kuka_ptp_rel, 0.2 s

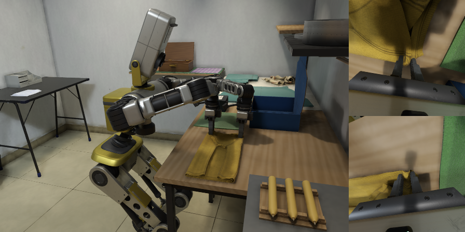R joints 108 -22 -104 76 -69 81 -87, 312 165 777, 1 -11 -99, 0 99 -11, 20. L joints 86 42 -83 98 93 -91 -125, 454 160 777, -5 -11 -99, 0 99 -11, 20. Torso joints 221. Base. Camera 545 -1042 1307, -31 89 -34, 95 32 -4

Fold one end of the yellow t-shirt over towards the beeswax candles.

R: PTP_REL {A1 -0.02, A2 0.12, A3 -0.04, A4 0.09, A5 -0.02, A6 -0.01, A7 -0.01}
R: GRIP(14.0)
L: PTP_REL {A1 0.00, A2 -0.09, A3 0.03, A4 0.01, A5 0.00, A6 0.01, A7 0.09}
L: GRIP(13.8)
